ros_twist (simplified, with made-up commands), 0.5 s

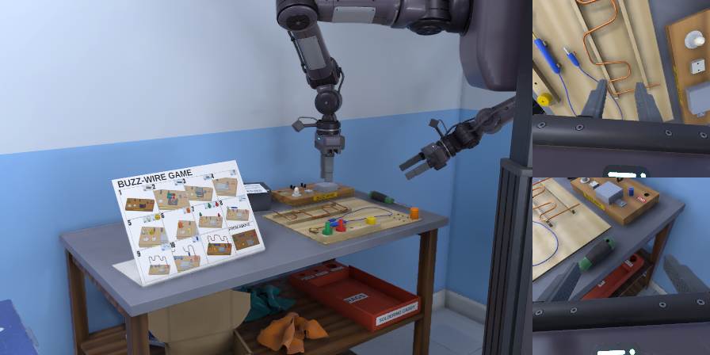R 447 186 87, 1 84 -54, 100 -1 0, 110. L 254 442 112, 0 1 -100, 97 22 0, 36. Base. Camera -1231 496 459, 97 8 -23, 8 -100 0

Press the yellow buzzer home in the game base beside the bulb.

right_twist: {linear: {x: 0.000, y: 0.000, z: 0.000}, angular: {x: 0.00, y: 0.00, z: 0.00}}
right_gripper: {position: 0.110}
left_twist: {linear: {x: -0.199, y: -0.172, z: -0.061}, angular: {x: -0.01, y: 0.00, z: -0.11}}
left_gripper: {position: 0.036}
cmd_vel: {linear: {x: 0.000, y: 0.000}, angular: {z: 0.000}}
